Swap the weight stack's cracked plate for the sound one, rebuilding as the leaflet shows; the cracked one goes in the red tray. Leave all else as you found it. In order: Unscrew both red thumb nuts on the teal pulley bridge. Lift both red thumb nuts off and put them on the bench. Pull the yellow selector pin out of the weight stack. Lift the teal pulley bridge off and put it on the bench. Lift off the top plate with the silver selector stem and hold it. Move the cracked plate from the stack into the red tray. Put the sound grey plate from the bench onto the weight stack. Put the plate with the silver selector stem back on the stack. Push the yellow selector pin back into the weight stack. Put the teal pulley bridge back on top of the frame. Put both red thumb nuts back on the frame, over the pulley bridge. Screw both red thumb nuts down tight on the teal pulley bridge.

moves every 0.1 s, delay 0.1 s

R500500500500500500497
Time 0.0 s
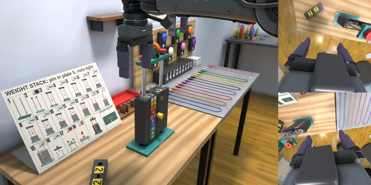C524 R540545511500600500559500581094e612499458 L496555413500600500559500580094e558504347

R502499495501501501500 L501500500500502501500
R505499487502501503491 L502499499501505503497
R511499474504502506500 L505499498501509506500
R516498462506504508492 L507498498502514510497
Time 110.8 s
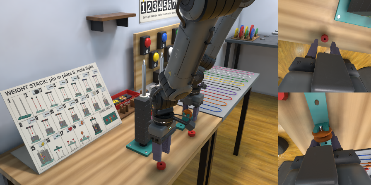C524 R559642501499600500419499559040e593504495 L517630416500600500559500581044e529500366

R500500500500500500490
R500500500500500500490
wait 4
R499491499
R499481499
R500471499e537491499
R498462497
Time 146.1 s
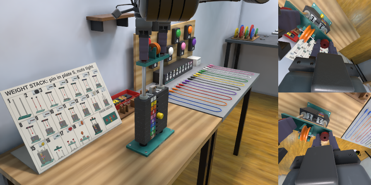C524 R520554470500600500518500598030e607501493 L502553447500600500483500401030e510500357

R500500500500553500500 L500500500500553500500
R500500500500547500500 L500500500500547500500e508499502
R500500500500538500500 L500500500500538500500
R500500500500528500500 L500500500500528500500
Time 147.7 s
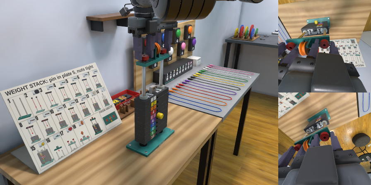C524 R520554470500600500574500567039e606500498 L503554447500600500426500433039e515500357

R500500500500446500500 L500500500500446500500
R500500500500446500500 L500500500500446500500
R500500500500446500500 L500500500500446500500e481501500
R500500500500446500500 L500500500500446500500
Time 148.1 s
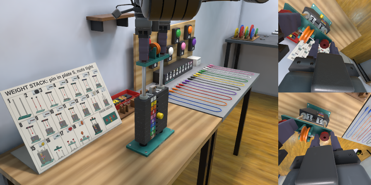C524 R520554470500600500501500600039e608500492 L502554447500600500500500400039e510500356

R500500500500446500500 L500500500500446500500
R500500500500446500500 L500500500500446500500
R500500500500447500500 L500500500499447500500
R500500500501447500500 L499500500499447500500
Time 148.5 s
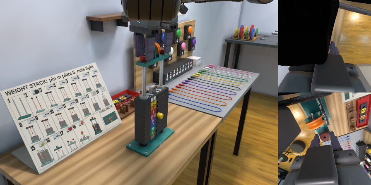C524 R520554470500600500427500568039e608501486 L503554447500600501573500432039e502500357

R500500500501446500500 L500500500500446500500
R500500500500446500500 L501500500500446500500
R500500500500446499500 L500500500500446500500
R500500500500446499500 L500500500500446500500e486500509
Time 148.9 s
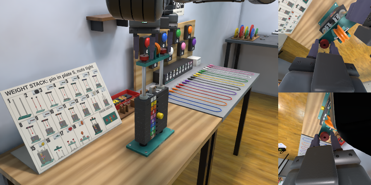C524 R520554470500600500400500493039e607501480 L503554447500600500600500507039e496500359

R499500500500447500500 L500500500500446499500
R500500500500446500500 L500500500500446500500
R501500501500447500500 L501500500500447500500
R500500500500454500500 L499500500500454500500e487500509
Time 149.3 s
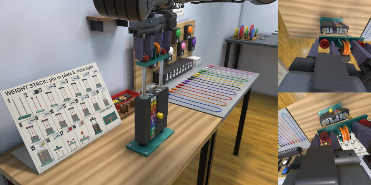C524 R520554470500600500437500422039e605501473 L503554447500600500562500578039e491500363

R500500500500462500500 L500500500500462500500
R500500500500472500500 L500500501500472500500
R500500500500482500500 L500500500500482500500
R500500500500491500500 L501500500500491500500
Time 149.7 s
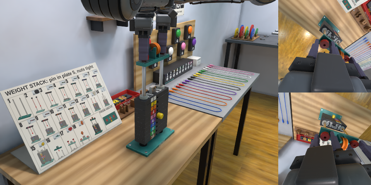C524 R520554470500600500491500400039e602500468 L502554447500600500508500600039e486500366

hold
hold
R500500500500501499461 L500500500500501499461
hold
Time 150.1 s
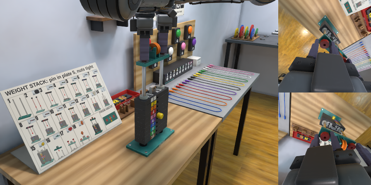C524 R520554470500600500499500400039e602500467 L503554447500600500500500600039e486500366

R500500500500500500500 L500500500500500500500
hold
hold
hold
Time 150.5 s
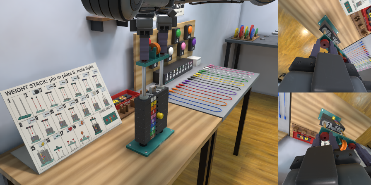C524 R520554470500600500499500400030e602500467 L503554447500600500500500600030e486500366

hold
hold
R500500501500516500500 L500500500500516500500
R500500501500534500500 L500500500500534500500
R500500501500545500500 L500500500500545500500
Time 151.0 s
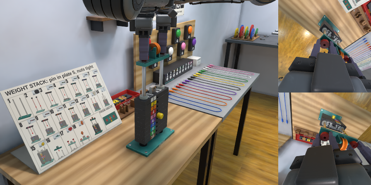C524 R520554470500600500482500402030e602500467 L503554447500600500518500598030e487500366

R500500501500551500500 L500500500500551500500e509500493
R500500501500554500500 L500500500500553500500
R500500501500555500500 L500500500500554500500
R500500501501555500500 L500500500500554500500
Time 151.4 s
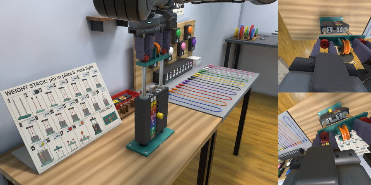C524 R520554470500600500419500442030e605501474 L503554447500600500581500559030e492500363

R500500501501555500500 L500500500500554500500
R500500501500554500500 L500500500500554500500
R500500501500554500500 L500500500501554500500
R500500501501554500500 L500500500501554500500
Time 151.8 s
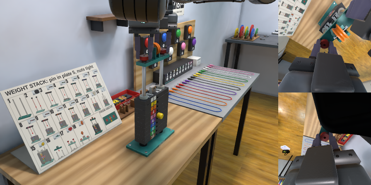C524 R520554470500600500402500520030e608501481 L503554447500600500598500480030e498500359

R500500501501554500500 L500500500500554500500e510499496
R500500501500554500500 L500500500500554500500
R500500501500554500500 L500500500500554500500
R500500501500554500500 L500500500500554500500
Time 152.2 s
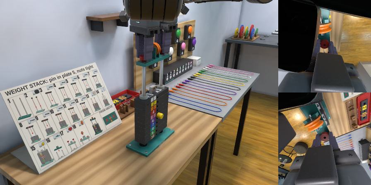C524 R520554470500600500449500586030e608500488 L502554447500600500552500414030e504500357

R500500501500554500500 L500500500500554500500
R500500501500554500500 L500500500500554500500
R500500500500554500500 L500500500500554500500
R500500500500554500500 L500500500500554500500
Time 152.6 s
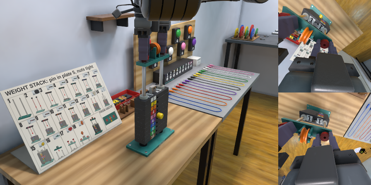C524 R520554470500600500528500596030e607500494 L502554447500600500473500404030e510500357

R500500500500553500500 L500500500500553500500e511500501
R500500500500547500500 L500500500500547500500
R500500500500539500500 L500500500500538500500
R500500500500528500500 L500500500500528500500
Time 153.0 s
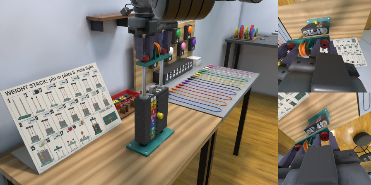C524 R520554470500600500586500552030e605500499 L503554447500600500414500448030e515500358

R500500500500518500510 L500500500500518500510
R500500500500509500509 L500500500500509500509
hold
hold
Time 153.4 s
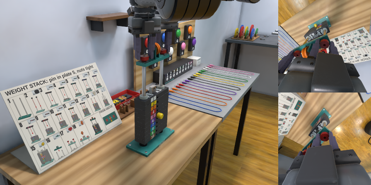C524 R520554470500600500595500530030e604501501 L503554447500600500405500470040e518500359

hold
hold
R500500500500497500500 L500500500500497500500
R500500500500484500500 L500500500500483500500
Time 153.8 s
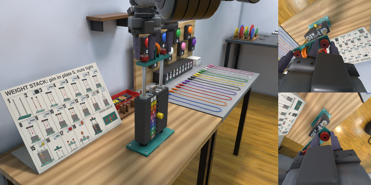C524 R520554470500600500595500531039e604501501 L503554447500600500405500469039e518500359

R500500500500468500500 L500500500500468500500
R500500500500456500500 L500500500500456500500
R500500500500449500500 L500500500500449500500e485500495
R500499500500446500500 L500499500500447500500
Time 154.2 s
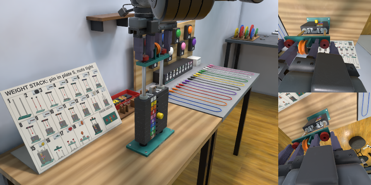C524 R520554470500600500567500574039e605500498 L503554447500600500434500425039e515500358

R500500500500446500500 L499500500500446500500
R500500500500446500500 L500500500500446500500
R500500500500446500500 L500500499500446500500
R500500500500446500500 L500500500500446500500
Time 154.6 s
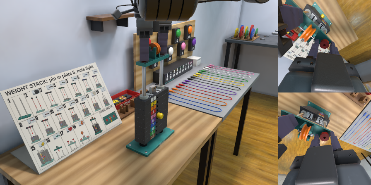C524 R520554470500600500491500600039e608500492 L503554447500600500510500400039e509500356

R500500500500447500500 L500500501500446500500
R500500500501447500500 L500500500500447500500e482501504
R500500500501446500500 L500500500500447500500
R500500500500446499500 L500500500500446500500
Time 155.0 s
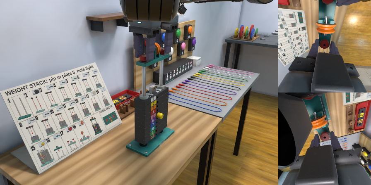C524 R520554470499600500421499561039e608501487 L503554447500600501579500439039e503500357

R500500500500446499500 L500500500500446500500
R500500500500446500500 L500500500499446499500
R500500501500446500500e495500482 L500500500500446499500
R500500500500447500500 L501500500500447500500
